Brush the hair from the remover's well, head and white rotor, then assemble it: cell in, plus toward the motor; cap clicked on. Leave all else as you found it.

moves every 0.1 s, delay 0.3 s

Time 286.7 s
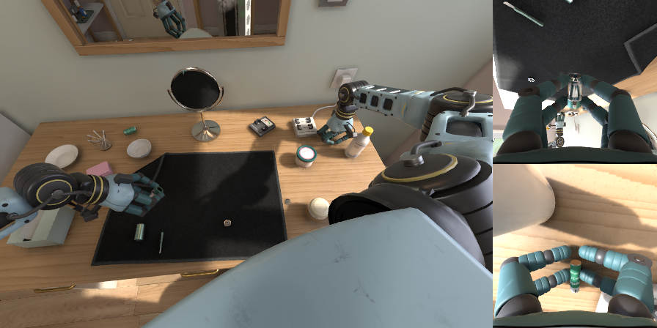C557 R585654376502600491402501479007t519489609i519512609m481513609r481487610e596563314 L437623304540586530439500579014t519515630i519485630m481483630r481516630e382557220 E469557

Rt500500499i500498498m500496498r500504498
Ri500499498
Rt500501498i500497497m500495497r500505497
Rt500502498m500495497r500505497
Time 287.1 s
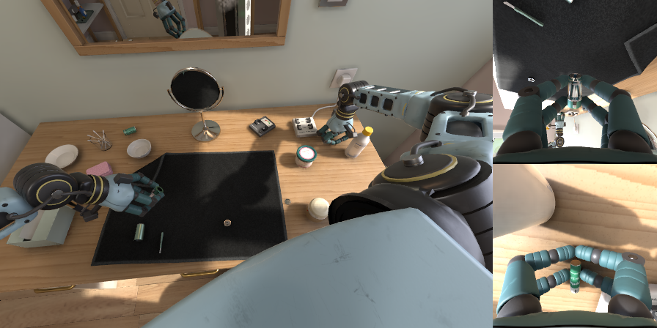C557 R585654376502600491402501479000t519493609i519507609m481514609r481487609e596563314 L437623304540586530439500579014t519515630i519485630m481483630r481516630e382557220 E469557

Rt500501499m500496498r500504498
Rt500500501i500500499m500498499r500502499
R500500499t500500501i500500499
Ri500499500
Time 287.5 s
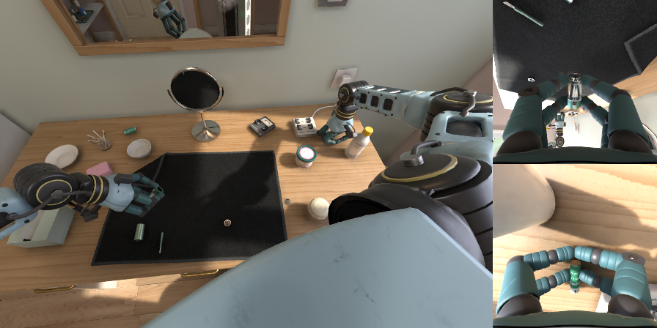C557 R585655376502600491402501479000t519493608i519507608m481513608r481487609e596564314 L437623304540586530439500579014t519515630i519485630m481483630r481516630e382557220 E469557

Rt500501499r500503498
R500499499t500502498i500497498m500495497r500505497
Rt500501499i500498499m500496498r500504498
Rt500500499i500500499m500498499r500502499
Rt500499500
Rt500500501
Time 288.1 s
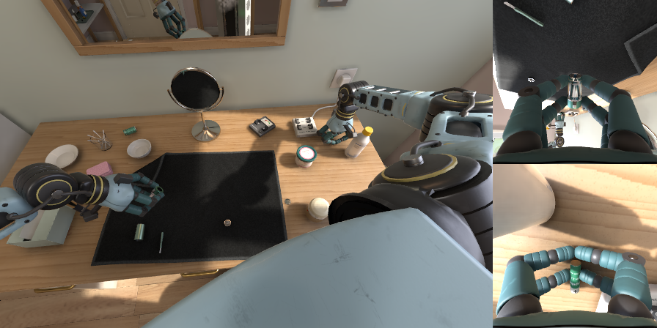C557 R585655376502600491402501479000t519493608i519507608m481513609r481487609e596564314 L437623304540586530439500579014t519515630i519485630m481483630r481516630e382557220 E469557

Rt500501499i500499499m500497498r500503498
R499497499t500502498i500497498m500495497r500505497
R499494499
R500491499t500501500i500498499m500497498r500504498
R500488498t500500501i500500501m500498500r500502499
R499485498m500498500
